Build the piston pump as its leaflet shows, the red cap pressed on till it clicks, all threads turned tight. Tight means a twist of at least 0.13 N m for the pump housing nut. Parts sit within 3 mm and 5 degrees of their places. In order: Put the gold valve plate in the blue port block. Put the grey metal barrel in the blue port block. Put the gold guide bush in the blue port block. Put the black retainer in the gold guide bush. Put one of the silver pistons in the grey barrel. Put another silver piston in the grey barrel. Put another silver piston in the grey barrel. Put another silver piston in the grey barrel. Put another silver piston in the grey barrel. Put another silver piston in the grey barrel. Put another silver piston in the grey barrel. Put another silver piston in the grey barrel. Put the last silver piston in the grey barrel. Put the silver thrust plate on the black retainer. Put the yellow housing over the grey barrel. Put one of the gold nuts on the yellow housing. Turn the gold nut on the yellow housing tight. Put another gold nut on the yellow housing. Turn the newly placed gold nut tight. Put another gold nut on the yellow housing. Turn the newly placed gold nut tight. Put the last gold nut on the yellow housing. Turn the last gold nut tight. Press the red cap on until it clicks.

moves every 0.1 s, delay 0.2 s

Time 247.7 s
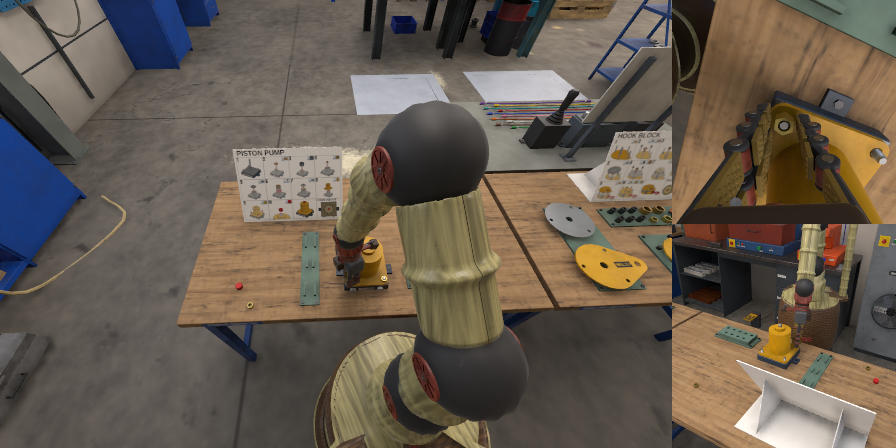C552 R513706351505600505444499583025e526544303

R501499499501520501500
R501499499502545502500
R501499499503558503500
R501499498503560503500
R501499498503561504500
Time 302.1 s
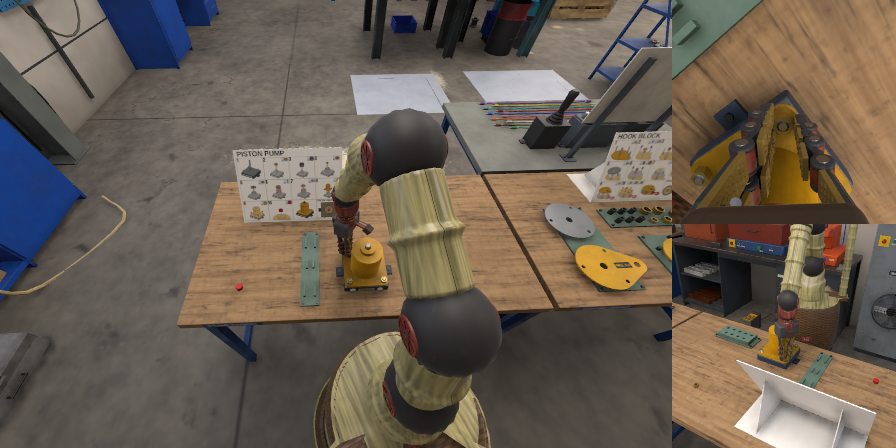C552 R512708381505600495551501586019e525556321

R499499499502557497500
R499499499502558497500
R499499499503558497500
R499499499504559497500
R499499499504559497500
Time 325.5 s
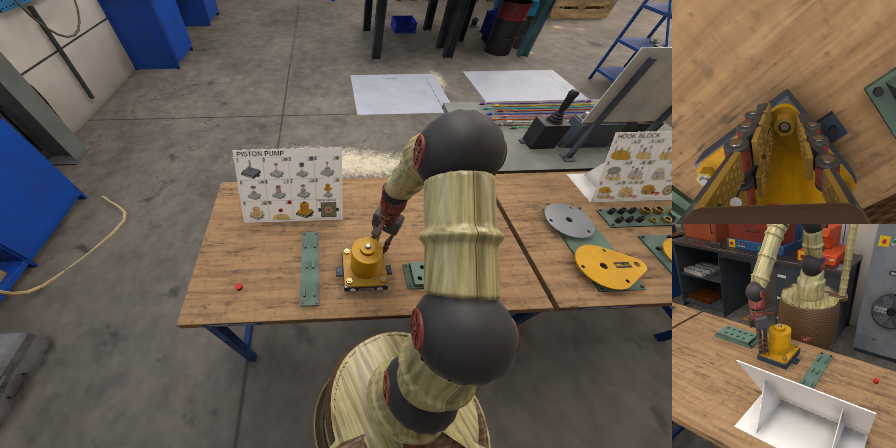C552 R541707382495600495584502446025e543556321

R500498500497560497500
R500498500497560497500
R500498500497560497492
R500498500497560496500
R500498499497560496500
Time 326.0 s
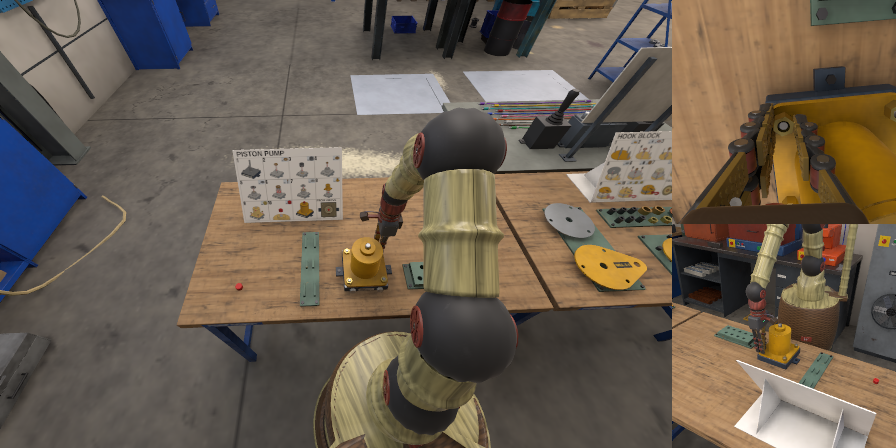C552 R542707382495600494491494401019e543556321

R500498499497560496500
R500498499498560497500
R500498499498557497510
R500498499498538498506
R500498498499513499500
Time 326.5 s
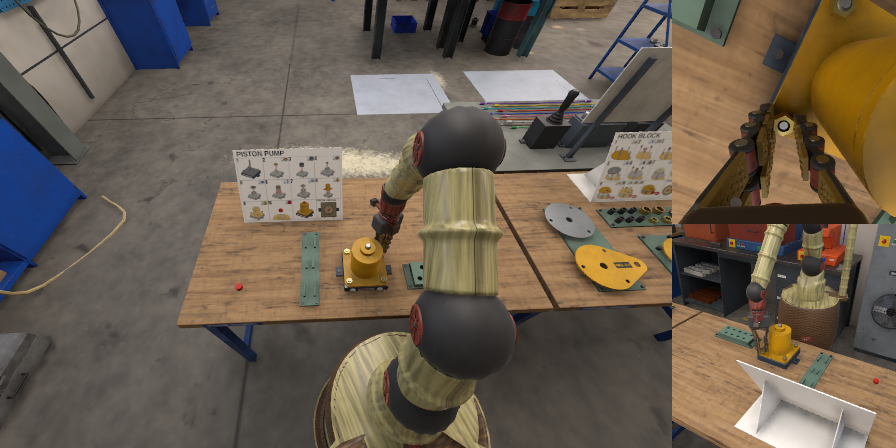C552 R541707382495600495410494458019e543555321

R500498498501480501500
R500498498502455502500
R500498499503442503500
R500499499503440503500
R500499499503440503500
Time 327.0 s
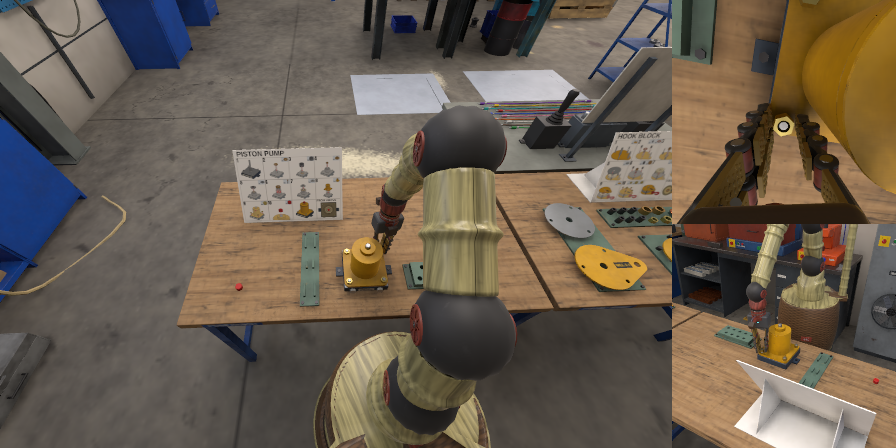C552 R541707382495600495408494462025e543555321

R500499499503440503500
R500498499503440503500
R500498498503440503500
R500498498503440503500
R500498499503440503500
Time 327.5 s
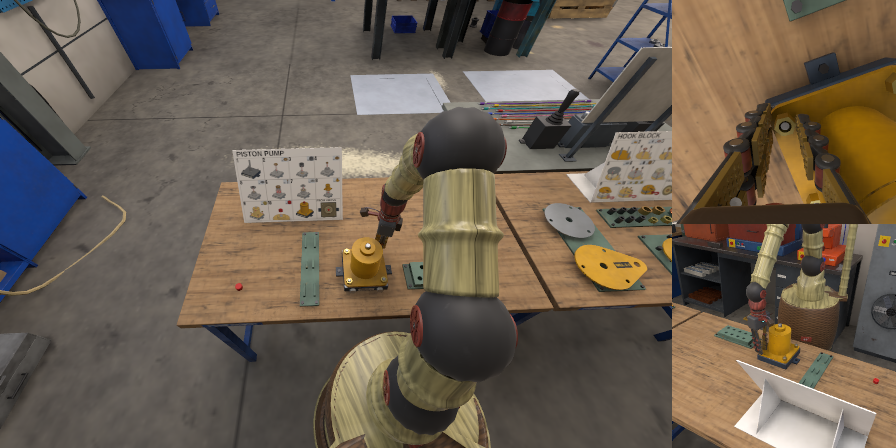C552 R541708382495600495476494403025e543556321

R500498499503440503500
R499499499503443503489
R499499499502462502500
R500499499500487500500
R500498499499520499500
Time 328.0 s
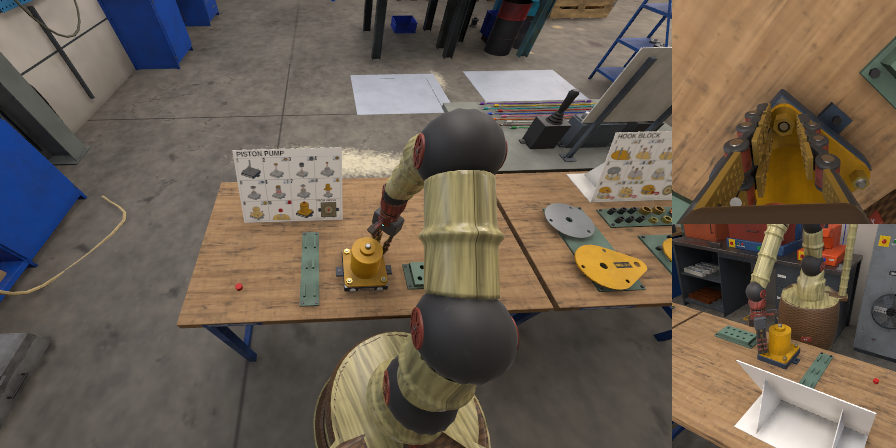C552 R542707382495600495578501437025e543556321

R500499499498545498500
R499498500498558497500
R499498500497560497500
R499498500497560497492
R499498500497561497500
